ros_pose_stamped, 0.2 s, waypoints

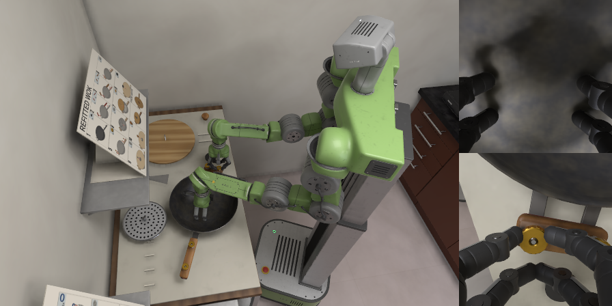R 486 -45 101, 0 1 -100, 95 31 0, 15, tips 19 -17 146, 18 14 146, -18 5 145, -18 -5 145. L 490 166 31, 0 0 -100, 13 -99 0, 70, tips 18 43 147, 18 -43 147, -18 -43 147, -18 43 147. Base. Camera 200 825 1327, 16 -61 -78, -96 -29 2
right_pose: {position: {x: 0.4856, y: -0.0448, z: 0.1011}, orientation: {x: -0.589, y: -0.808, z: -0.003, w: 0.001}}
right_gripper: {position: 0.0150}
right_thumb: {thumb_x: 0.0189, thumb_y: -0.0167, thumb_z: 0.1458}
right_index: {index_x: 0.0184, index_y: 0.0144, index_z: 0.1460}
right_middle: {middle_x: -0.0184, middle_y: 0.0045, middle_z: 0.1449}
right_ring: {ring_x: -0.0184, ring_y: -0.0050, ring_z: 0.1451}
left_pose: {position: {x: 0.4903, y: 0.1663, z: 0.0306}, orientation: {x: 0.998, y: 0.066, z: 0.001, w: 0.001}}
left_gripper: {position: 0.0704}
left_thumb: {thumb_x: 0.0183, thumb_y: 0.0432, thumb_z: 0.1468}
left_index: {index_x: 0.0184, index_y: -0.0432, index_z: 0.1465}
left_middle: {middle_x: -0.0184, middle_y: -0.0427, middle_z: 0.1466}
left_ring: {ring_x: -0.0184, ring_y: 0.0431, ring_z: 0.1467}
base: {forward: 0.0000, left: 0.0000, turn_left: 0.000}

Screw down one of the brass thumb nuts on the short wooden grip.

right_pose: {position: {x: 0.4852, y: -0.0493, z: 0.0997}, orientation: {x: -0.623, y: -0.782, z: 0.000, w: 0.001}}
right_gripper: {position: 0.0000}
right_thumb: {thumb_x: 0.0188, thumb_y: 0.0077, thumb_z: 0.1332}
right_index: {index_x: 0.0184, index_y: -0.0218, index_z: 0.1239}
right_middle: {middle_x: -0.0184, middle_y: -0.0272, middle_z: 0.1230}
right_ring: {ring_x: -0.0184, ring_y: 0.0273, ring_z: 0.1227}
left_pose: {position: {x: 0.4864, y: 0.1668, z: 0.0171}, orientation: {x: 0.998, y: 0.065, z: 0.001, w: -0.001}}
left_gripper: {position: 0.0718}
left_thumb: {thumb_x: 0.0183, thumb_y: 0.0431, thumb_z: 0.1468}
left_index: {index_x: 0.0184, index_y: -0.0440, index_z: 0.1470}
left_middle: {middle_x: -0.0184, middle_y: -0.0417, middle_z: 0.1476}
left_ring: {ring_x: -0.0184, ring_y: 0.0434, ring_z: 0.1478}
base: {forward: 0.0000, left: -0.0001, turn_left: 0.000}
